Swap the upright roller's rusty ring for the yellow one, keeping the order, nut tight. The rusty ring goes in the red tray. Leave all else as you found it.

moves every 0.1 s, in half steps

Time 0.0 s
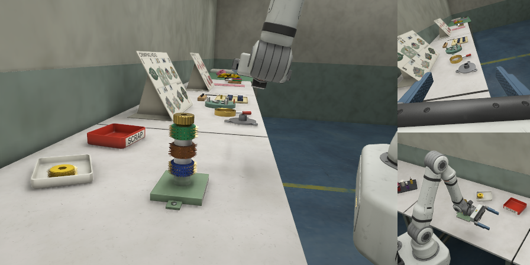C514 R543510453511515598598514487110e561412384

R500500500500500500460
R496500492497502500500
R487500480492504504500
R475500464484506508500
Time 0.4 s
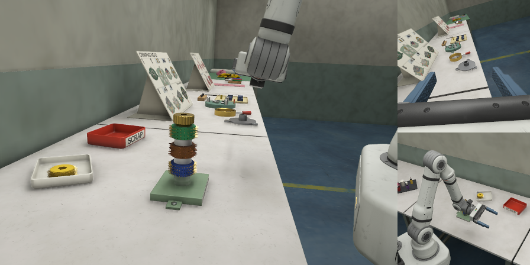C514 R541510450513519597598515484093e562412383

R465500447476510512500
R459502437469514515500
R457502433465516517500
R458504436465514517500
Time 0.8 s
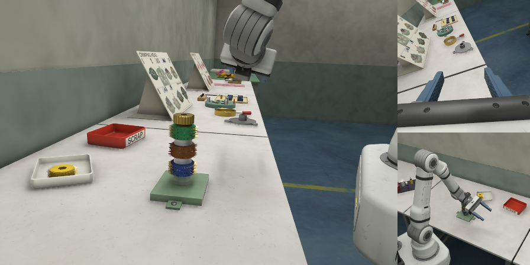C514 R533511438519540590594520472070e568408375

R459504437465514517500
R461504441465514517500
R461504441464516518500
R463504443464516518500
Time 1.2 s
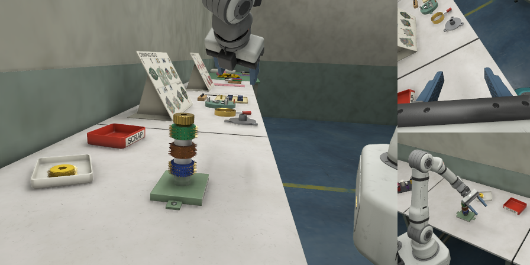C514 R524511426521563575587523457070e574406371

R463504443465516517500
R463504443465514517500
R461504441465514517500
R461504441465514517500
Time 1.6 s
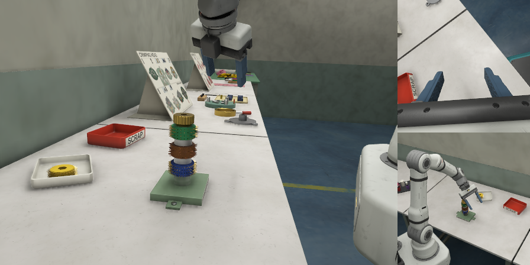C514 R517512414519581556580521443070e576405370

R461504441464516515500
R460504440463516517500
R458504439464516518500
R458506436465514517500
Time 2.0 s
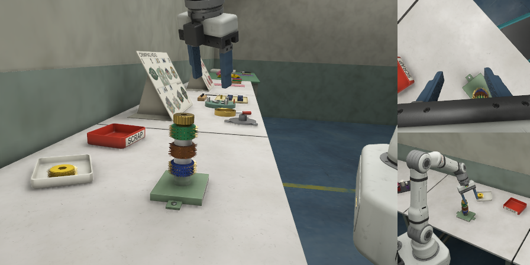C514 R508513402513594532570514430070e576405370

R456506432465514517500
R452510430465514517500
R452512430465516517500
R458518439470512513500
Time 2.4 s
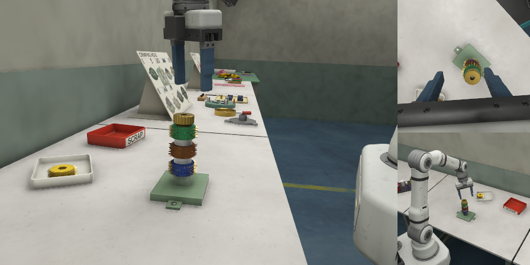C514 R499515388504600509562504421070e574405370

R469522455477510511500
R480522473487506508500
R494518488
R500512497
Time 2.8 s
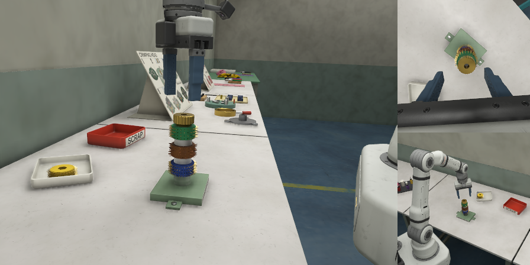C514 R495519383500600501559500419070e571406371

hold
hold
hold
R501508498497514500479
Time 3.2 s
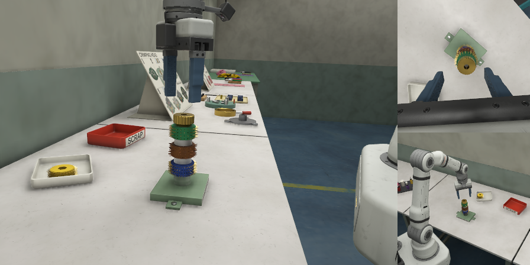C514 R495519383500600501559500419070e570407371

R504518498497530500500
R504524498500538500500
R504524498501538498500
R504522498500536500500
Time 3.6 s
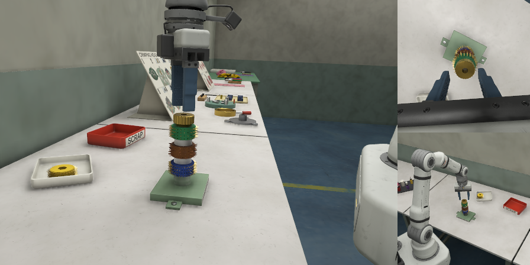C514 R496524382500600500536500407049e569407371

R504522498500540500500
R503514500500562500500
R503506500500586500500
R502502501500604500500
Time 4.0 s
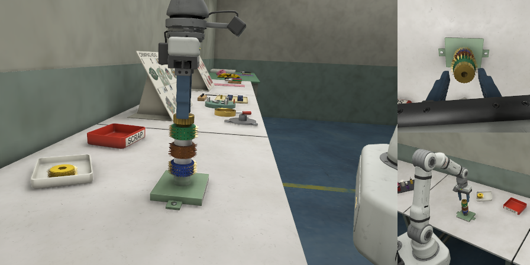C514 R496527382500600500489500401049e567408371

R500502500500610500500
R498502499501612498500
R500502500501612498500
R503502500500612500500
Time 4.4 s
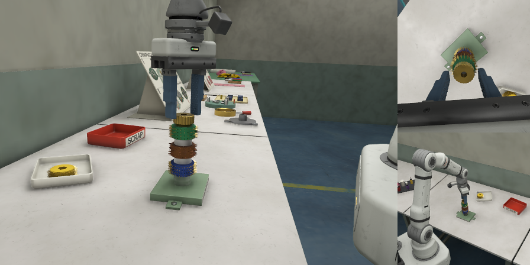C514 R496527382500600500422500438049e567408371

R503502500500612500500
R500500500500612500500
R498500499500610500500
R500502500500612500500
